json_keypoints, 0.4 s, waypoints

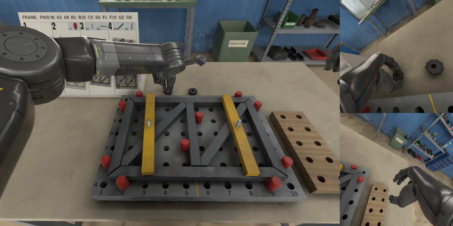R 457 -391 232, 1 0 -100, 96 -29 1, 40, tips 15 19 124, 24 74 125, 6 74 126, -10 40 66, -21 39 59. L 649 6 20, 0 0 -100, -97 -25 0, 29, tips 15 -26 124, 24 -69 125, 6 -70 125, -10 -41 57, -21 -41 52. Base. Head 0 41. Camera 140 -3 443, 67 0 -74, 0 -100 0
{"right": {"points": [456.0, -391.8, 352.4, 428.2, -382.8, 232.3, 485.4, -400.1, 232.6], "thumb": [14.7, 19.3, 124.3], "index": [23.9, 74.2, 125.2], "middle": [5.9, 74.1, 125.6], "ring": [-9.7, 40.3, 65.9], "little": [-21.3, 38.7, 59.5]}, "left": {"points": [649.3, 6.3, 140.1, 625.7, 0.2, 20.1, 673.0, 12.6, 20.1], "thumb": [14.9, -25.5, 123.8], "index": [24.3, -68.9, 125.0], "middle": [6.4, -69.9, 125.2], "ring": [-10.0, -41.4, 56.9], "little": [-21.4, -41.4, 51.7]}, "base": [0.0, 0.0, 0.000], "head": [0.000, 0.709]}

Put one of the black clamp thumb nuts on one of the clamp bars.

{"right": {"points": [456.4, -391.4, 352.2, 428.5, -382.4, 232.1, 485.9, -399.8, 232.4], "thumb": [14.7, 19.4, 124.3], "index": [23.8, 74.2, 125.2], "middle": [5.9, 74.9, 125.5], "ring": [-9.8, 40.2, 65.9], "little": [-21.1, 38.8, 59.6]}, "left": {"points": [649.3, 6.3, 154.1, 632.9, 2.1, 34.1, 665.8, 10.7, 34.1], "thumb": [16.0, -40.9, 119.5], "index": [22.7, -61.4, 123.1], "middle": [6.3, -61.4, 122.7], "ring": [-10.4, -41.6, 56.6], "little": [-21.1, -41.6, 51.2]}, "base": [0.3, -0.5, 0.000], "head": [0.002, 0.709]}
